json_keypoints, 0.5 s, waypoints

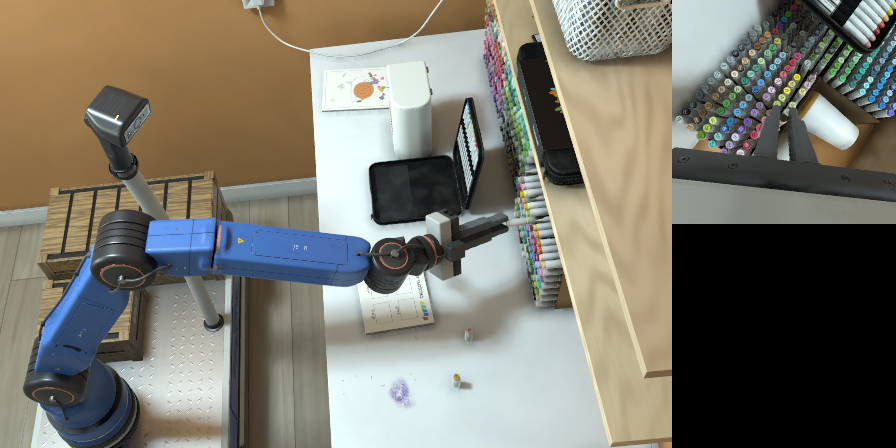R 201 966 164, -42 88 -23, -47 1 88, 13. Camera 1150 713 1544, -58 -5 -81, 6 99 -10
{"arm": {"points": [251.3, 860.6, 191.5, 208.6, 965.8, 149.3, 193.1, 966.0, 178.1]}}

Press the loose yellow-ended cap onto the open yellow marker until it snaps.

{"arm": {"points": [254.1, 891.0, 190.5, 208.5, 996.0, 151.9, 196.0, 995.8, 175.4]}}
